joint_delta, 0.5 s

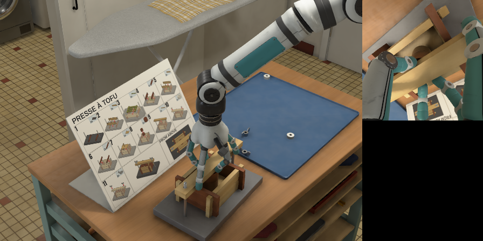R joints -35 56 75 0 49 38, 589 372 132, 0 0 -100, 100 -4 0, 37, tips 0 -29 147, 90 -30 145, 14 21 146, -15 21 146, -90 -30 145. Torso joints 888. Base. Camera 15 1333 1086, 46 -67 -59, -82 -57 -1

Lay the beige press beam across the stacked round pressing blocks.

R501487508500505499510t500496500i499501500m504504500r496504500l500500500 B500500500
